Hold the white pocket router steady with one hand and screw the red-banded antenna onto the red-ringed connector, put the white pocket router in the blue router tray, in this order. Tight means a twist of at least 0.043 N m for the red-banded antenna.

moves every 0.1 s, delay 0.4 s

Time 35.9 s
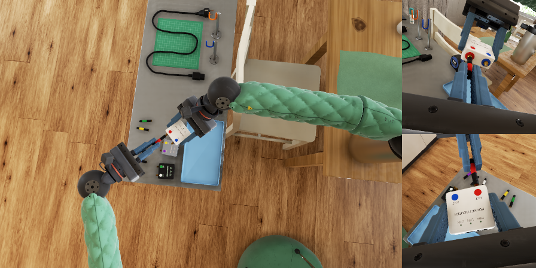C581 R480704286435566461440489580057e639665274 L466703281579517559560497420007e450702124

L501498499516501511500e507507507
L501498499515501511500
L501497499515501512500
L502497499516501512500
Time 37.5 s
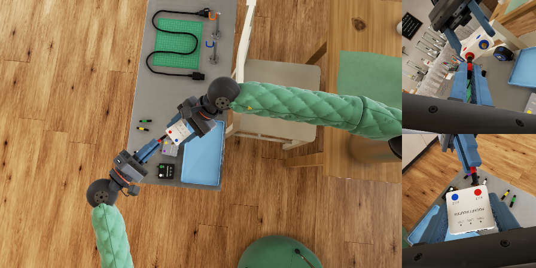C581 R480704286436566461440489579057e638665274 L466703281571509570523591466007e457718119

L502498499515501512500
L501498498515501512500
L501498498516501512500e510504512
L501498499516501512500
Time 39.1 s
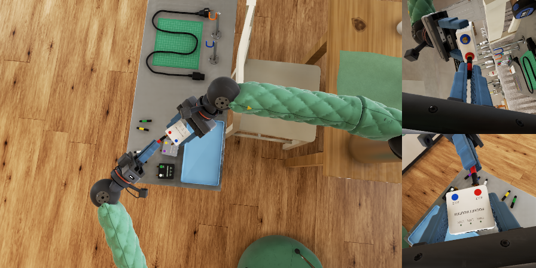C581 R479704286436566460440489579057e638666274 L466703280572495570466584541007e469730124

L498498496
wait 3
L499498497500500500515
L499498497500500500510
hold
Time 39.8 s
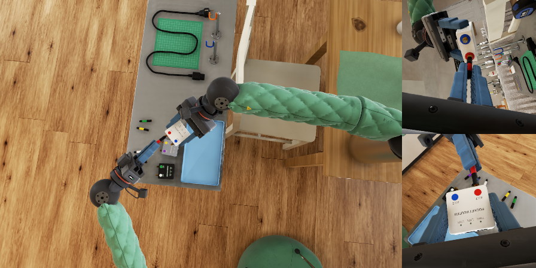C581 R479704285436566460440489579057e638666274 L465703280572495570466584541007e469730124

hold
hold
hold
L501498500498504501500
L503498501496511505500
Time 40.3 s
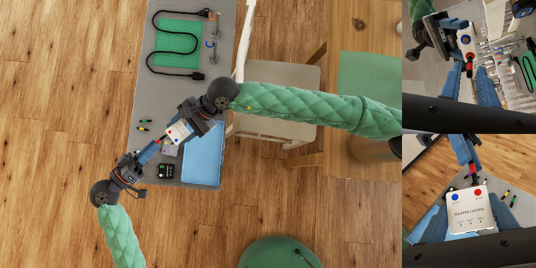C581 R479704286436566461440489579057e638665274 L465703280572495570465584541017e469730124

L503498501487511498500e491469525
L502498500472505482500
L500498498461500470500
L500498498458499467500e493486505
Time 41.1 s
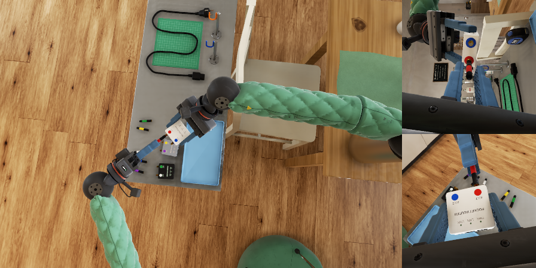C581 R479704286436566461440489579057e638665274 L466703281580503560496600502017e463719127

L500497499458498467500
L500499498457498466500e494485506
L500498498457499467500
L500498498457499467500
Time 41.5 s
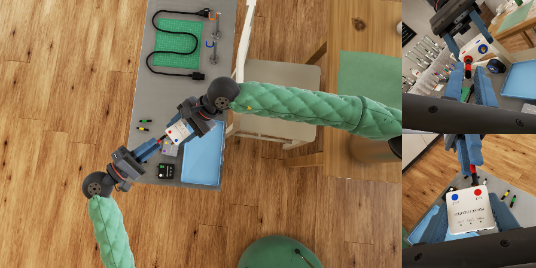C581 R479704286436566461440489579057e638665274 L466703281580503560540572443017e458714125

L501498499458498467500e495486507
L500498499457498466500
L500498498457498467500
L500498498458499467500e496482508
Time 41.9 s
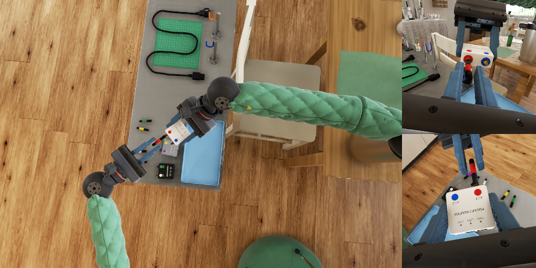C581 R479704286436566461440489579057e638665274 L466703281580503560560509420017e454710124

L501498498467499474500
L500497499483499487500
hold
hold
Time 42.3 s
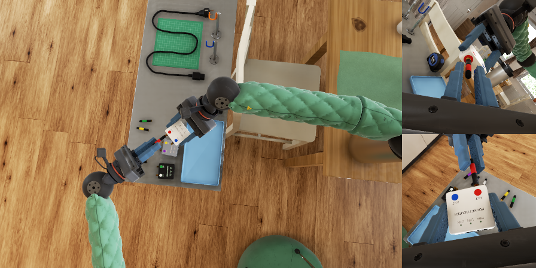C581 R479704286436566461440489579057e638665274 L466703280580503560543427446017e449702122

L501499499501500501483
hold
hold
hold
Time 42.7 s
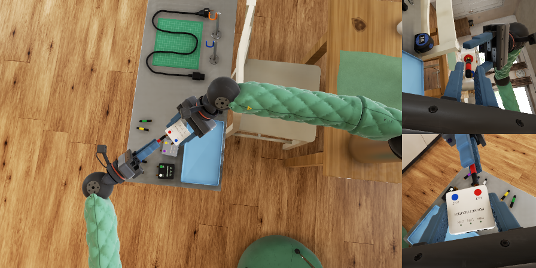C581 R479704286436566461440489579057e638665274 L466703280580503560529411466017e448700122

hold
hold
L500498498510501508500
L501497499527501521500e518521515
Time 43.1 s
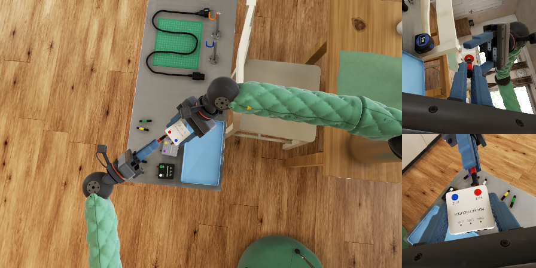C581 R479704286436566461440489579057e638665274 L466703281580503560530411465007e448700122

L501498499540501530500
L501499499544502533500
L500498498545502534500
L501498498544502534500e516513515
L501498498544502534500
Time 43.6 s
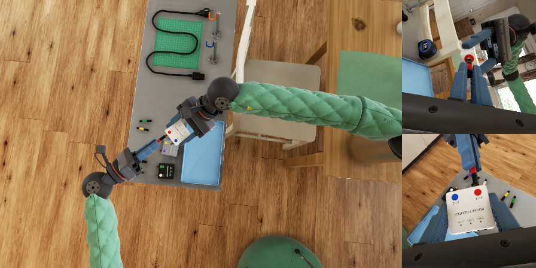C581 R479704286435565461440489579057e638665274 L466703281580504560545431444007e452706123

L501497498544502534500e514509516
L501498499544502533500
L500498498545503534500
L501498498544503534500e515507517
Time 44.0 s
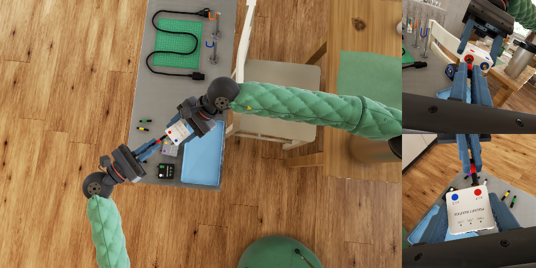C581 R479704286436566460440489579057e638665274 L466703281579504561560508421007e457713125

L501497498545502535500
L501498498544502534500
L501498498543502534500e513504516
L500498498544502534500
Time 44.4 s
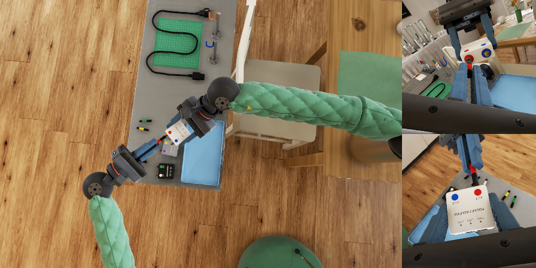C581 R479704286436566460440489579057e638666274 L466703281580503560535579449007e462718127

L500498498544502534500e512502515
L501498498544502534500
L500497498544502534500
L500498498544502534500e510500514
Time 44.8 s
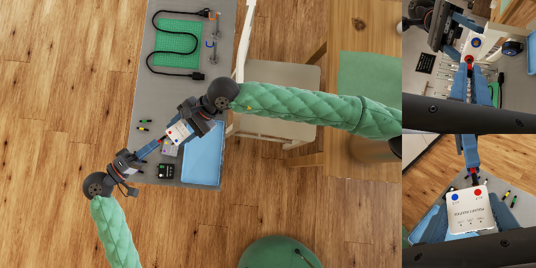C581 R480704286436566460440489579057e638666274 L466703281579503561493600504007e465722129

L500498498545502535500
L500498498544502535500
L500498498544502534500
L500498498544502534500e509499513
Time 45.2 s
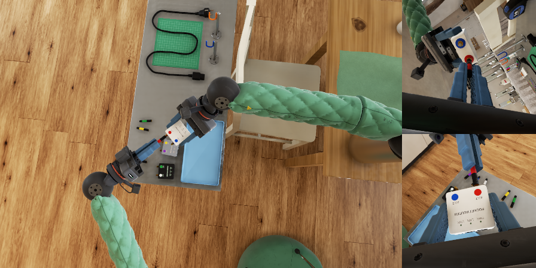C581 R479704286436566460440489579057e638665274 L466703281580503560448554566007e471726132

L500498498545502535500
L500498497544502534500
L500498498544502533500e507497512
L500498498545502534500
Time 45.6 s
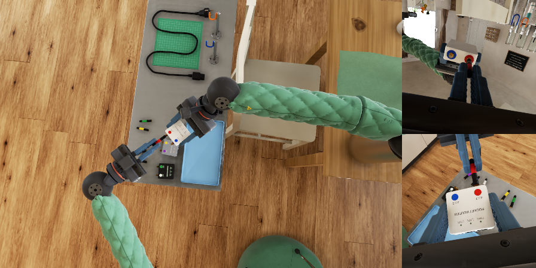C581 R479704286436566461440489579057e638665274 L466703281580503560443473577007e475728134

L499498498544502534500
L500498498534501527500
L500498498517501513500
hold
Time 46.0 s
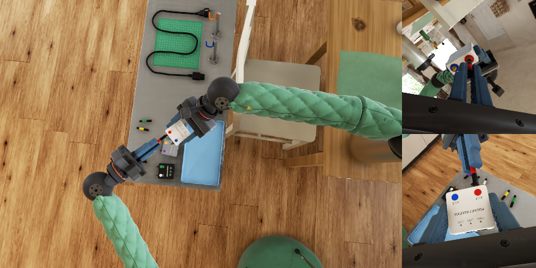C581 R479704286436566461440489579057e638665274 L466703281580503560470416544007e477729136

L499498498501500500500
hold
L500498498500500500500
L500498498500500500515
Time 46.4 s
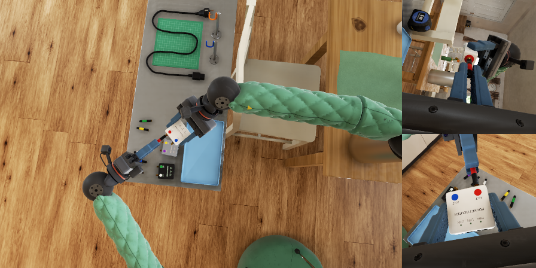C581 R479704286436566461440489579057e638665274 L466703281580503560504400499007e480730137

L500498498500500500510
hold
hold
hold
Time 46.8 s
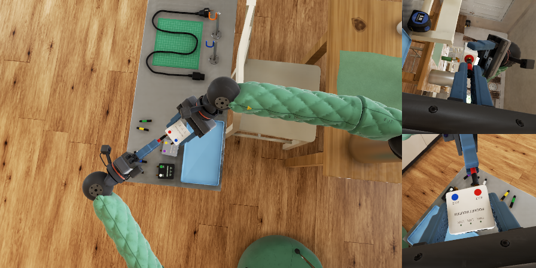C581 R479704286436566461440489579057e638665274 L466703281580503560505400499007e480731137

hold
hold
L499498499
L499498499490500492500
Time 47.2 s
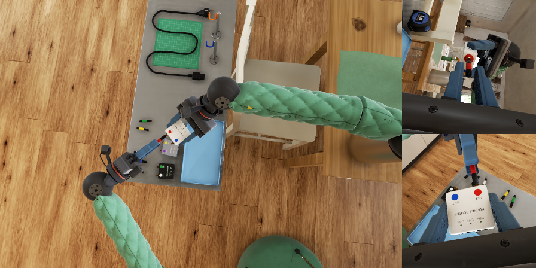C581 R479704286436566461440489579057e638665274 L466703281580503560505400499017e480730137

L500498498473499479500e494490504
L500498498461498470500
L499498498456498466500
L500498498456499465500e493490504
L500498498456498465500
L500498499457498466500
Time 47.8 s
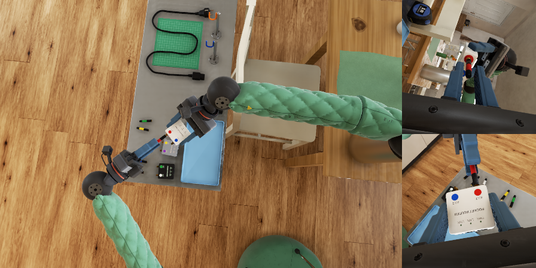C581 R479704286436566461440489579057e638665274 L466703281580503560485404525017e478729136

L500498499457499466500e493488504
L500498498456499466500
L499498497455498465500
L500498498456498466500e494489503
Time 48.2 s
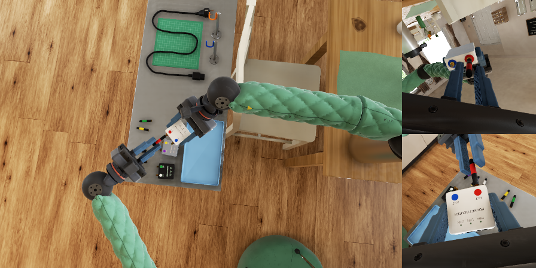C581 R479704286436566461440489579057e638665274 L466703281580503560446458573017e475728134

L500498499456499465500
L499498498456498465500e492487504
L500499498456498466500
L499497498457499466500
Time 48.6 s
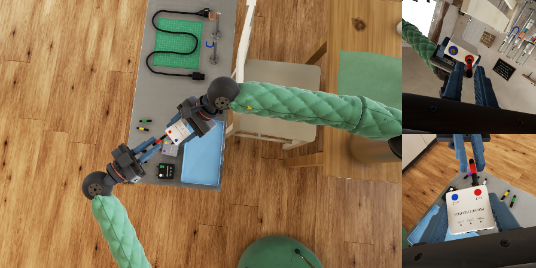C581 R479704286436566461440489579057e638665274 L466703281580503560442529576017e472726133

L500498499457499466500e493487505
L501499499456498466500
L500498498456498466500
L500498498457498466500e494487504
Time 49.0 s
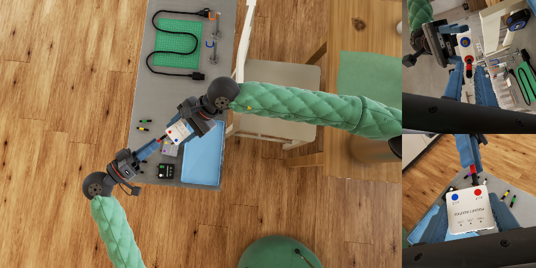C581 R479704286436566461440489579057e638665274 L466703281580503560478594524017e467722130

L500498498456498465500
L500498498457499466500
L500498498457499466500e493485506
L500498499456498465500
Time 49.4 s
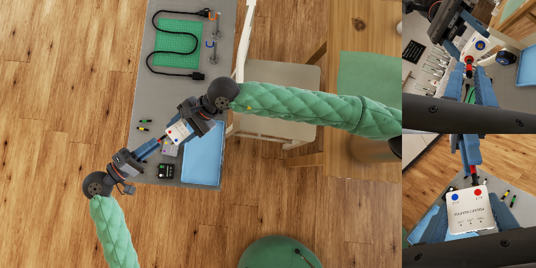C581 R479704286436566461440489579057e638665274 L466703281580503560521592468017e463720128

L500498498456498466500
L500498498456499466500e494483506
L501498499457499466500
L500499499455498466500
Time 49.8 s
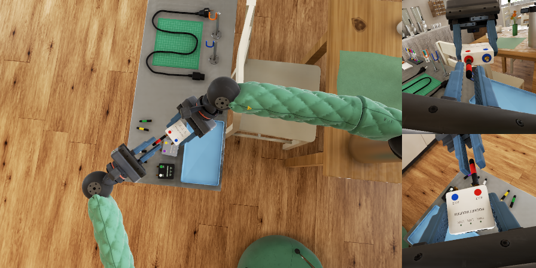C581 R479704286436566461440489579057e638665274 L466703281580503560556533424017e458715126

L500498498456498466500e495484507
L500498498466499474500
L500498498484500487500
L501499499496500497500
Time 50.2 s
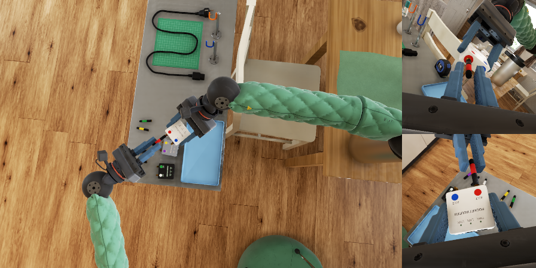C581 R479704286436566461440489579057e638665274 L466703281580502560551443435017e453707124

L501499499
L501498499501500501483
L500498498
L500498498500500500500
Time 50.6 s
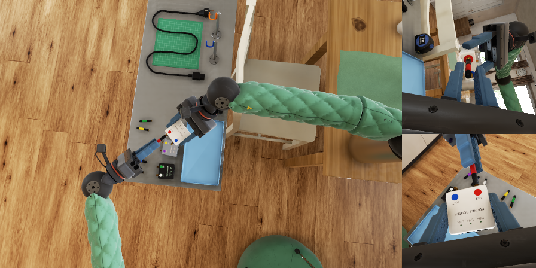C581 R479704286436566461440489579057e638665274 L466703281580502560529411465017e451704123

hold
hold
hold
L501498499510500508500
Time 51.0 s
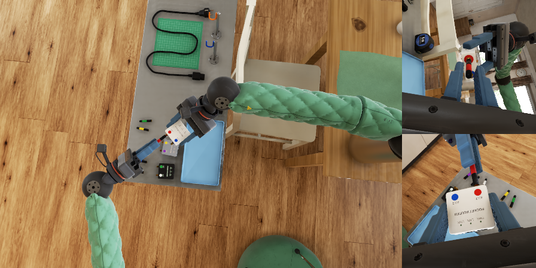C581 R479704286436566461440489579057e638665274 L466703281580503560529411465008e451704123

L501498499528501521500
L501498499540501531500e514513514
L501498499544501534500
L500498499545502534500
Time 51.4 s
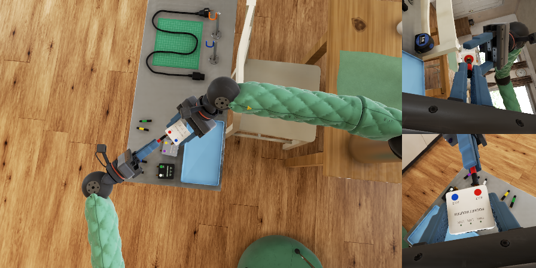C581 R479704286436566461440489579057e638665274 L466703281580503560533414460007e451704123

L501499499544502533500e516512516
L501498499544502534500
L500497498544502534500
L501498498544502534500e515509516
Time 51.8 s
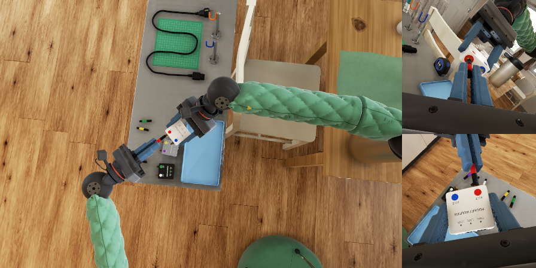C581 R479704286436566461440489579057e638665274 L466703281580503560558466426007e454709124

L501498499544502534500
L500498499544502534500
L500498499544502534500e514506516
L500498498545502534500
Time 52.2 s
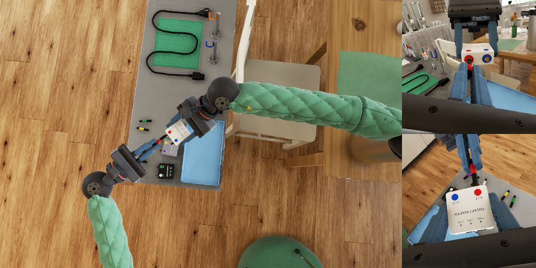C581 R479704286436566461440489579057e638665274 L466703281580503560552547429007e459715126

L500498498544502534500
L500498498544502534500e512503515
L500498499544502534500
L500498499544501534500
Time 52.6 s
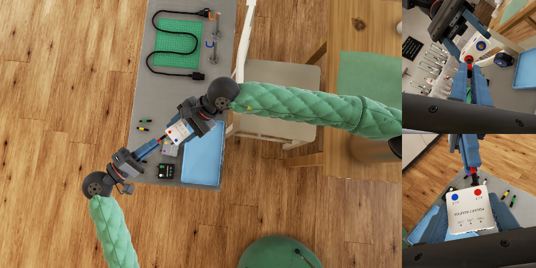C581 R479704286436566461440489579057e638665274 L466703281580503560506599487007e465721129

L500498498544501534500e512502514
L500498498545502534500
L500497498545502535500e510499514
L500498498544501534500
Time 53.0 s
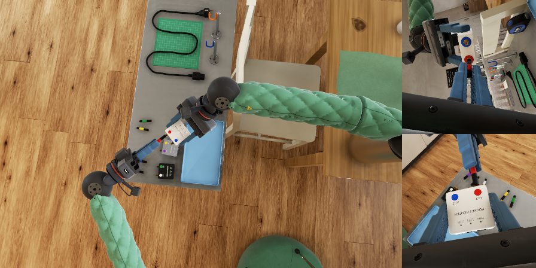C581 R479704286436566461440489579057e638665274 L466703281580503560460577549007e469724131

L500498498544502534500
L500498499544502534500e508497513
L500498498544502534500
L500498498544502534500
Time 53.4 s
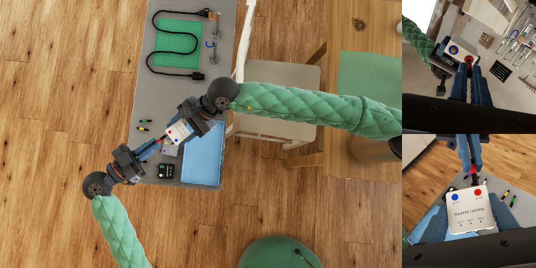C581 R479704286436566461440489579057e638665274 L466703281580503560440514579007e472726133

L500498498545502534500
L500498498545502534500e507497512
L500498498545502534500
L499498498534501526500
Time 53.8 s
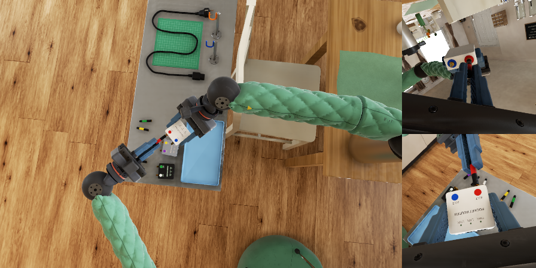C581 R479704286436566461440489579057e638665274 L466703281580504560460429557007e476729136

L500498498517501513500
L500498498505500504500
hold
hold
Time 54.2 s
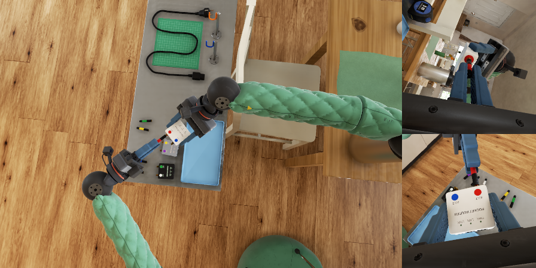C581 R479704286436566461440489579057e638665274 L466703281580503560501400503007e479730137

L500498498500500500514
L500498498500500500510
hold
hold
L500498498490500492500
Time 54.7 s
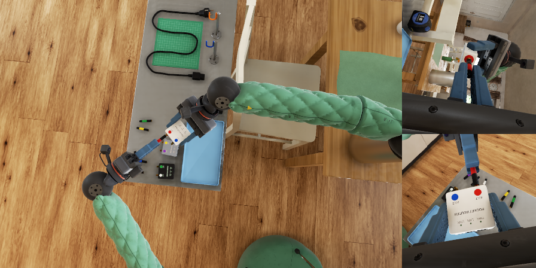C581 R479704286436566461440489579057e638665274 L466703281580503560505400499007e480730137

L500498499473499478500e495491505
L500498499461498469500
L499498498456498466500
L500498498456499466500e493489503
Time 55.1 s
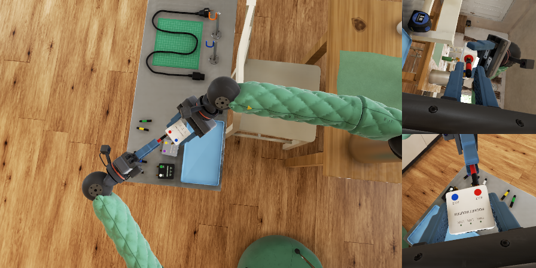C581 R479704286436566461440489579057e638665274 L466703281580503560504400500017e479730137

L500498498456499465500
L500498498456498465500
L500498499457498466500e493489503
L500498498456499466500
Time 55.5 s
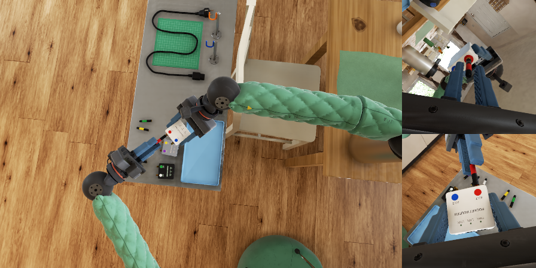C581 R479704286436566461440489579057e638665274 L466703281580503560468418547017e477729136

L499498498455499465500
L500499498456498465500
L500498498456498465500e492489503
L500498498455499465500
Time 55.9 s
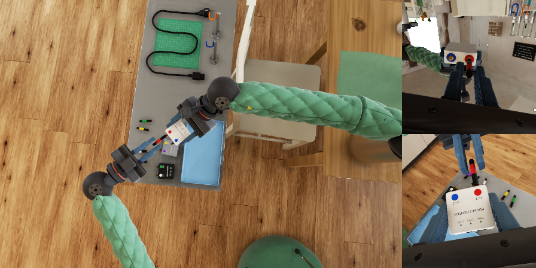C581 R479704286436566461440489579057e638665274 L466703281580503560440497580017e473726133

L499498498456499466500
L500498499457498466500e493488504
L500498498456498466500
L500498498457499466500
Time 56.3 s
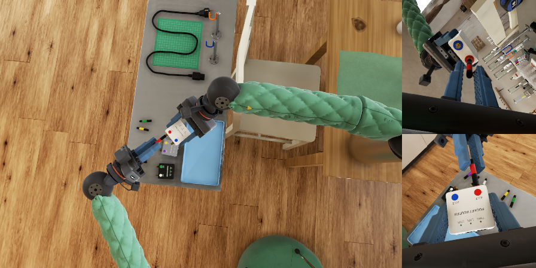C581 R479704286436566461440489579057e638665274 L466703281580503560457573553017e469724131

L500499498456499465500e494487505
L499498498457498466500
L499497498456498466500
L501499499455499465500e493485505
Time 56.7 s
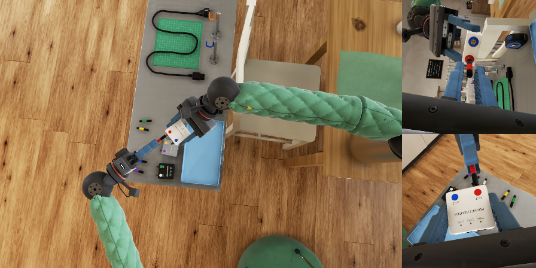C581 R479704286436566461440489579057e638665274 L466703281580503560503600492017e465721129

L500498499456499465500
L500498498457498467500
L501499498456498466500e494485505
L500498498456498466500
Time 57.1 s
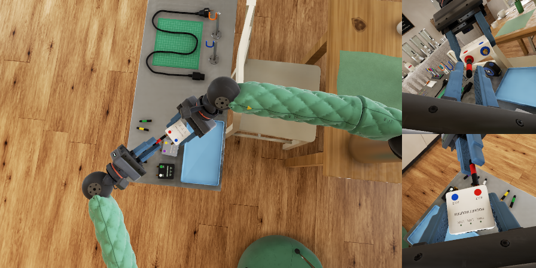C581 R479704286436566461440489579057e638665274 L466703281580503560542569441017e461718127

L500497499457499466500
L500499499457499466500e496485508
L500498499456498466500
L500498498465499474500
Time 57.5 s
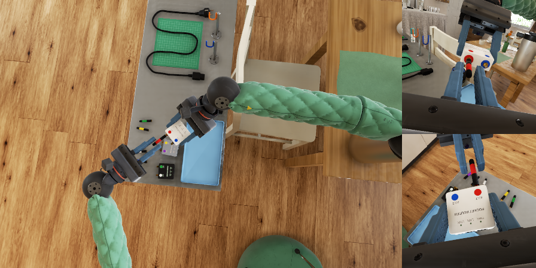C581 R479704286436566461440489579057e638665274 L466703281580503560560481422017e455711124

L501498498483500487500
hold
hold
L500498499501499501483
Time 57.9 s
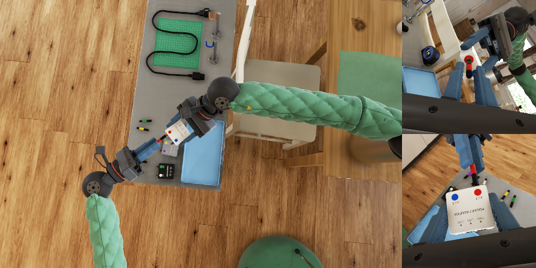C581 R479704286436566461440489579057e638665274 L466703281580503560534416458017e451705123

hold
L501498498500500500500
hold
hold
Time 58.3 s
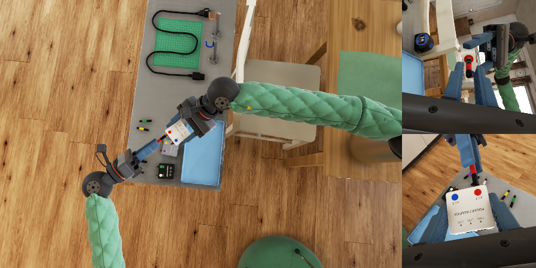C581 R479704286436566461440489579057e638665274 L466703281580503560529411465017e451705123

hold
L501499499510501508500
L501498499528501521500e511507514
L501498499540502531500
L500498499543502534500
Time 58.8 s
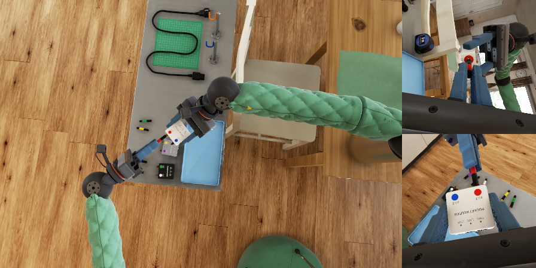C581 R479704286436566461440489579057e638665274 L466703281580503560529411466007e451705123

L501499499544502534500
L501499498545502534500e516513515
L501498498544502534500
L500498499544502534500
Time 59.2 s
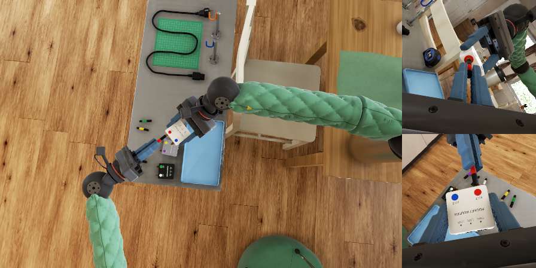C581 R479704286436566461440489579057e638665274 L466703281580503560549439438007e453708124

L500498499544502534500e515508516
L501498499544502534500
L500498498544502534500e514506515
L500498498544502533500
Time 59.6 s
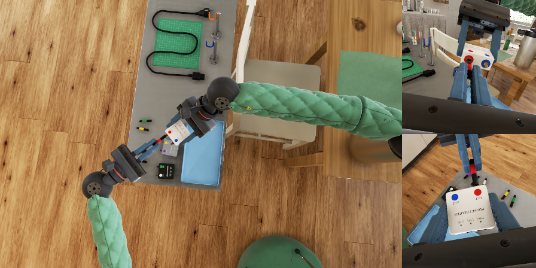C581 R479704286436566461440489579057e638665274 L466703281580504560557528423007e459716126

L500498498544502534500e514505515
L500498499544502534500
L500498499545502535500e512503515
L500499499545502534500
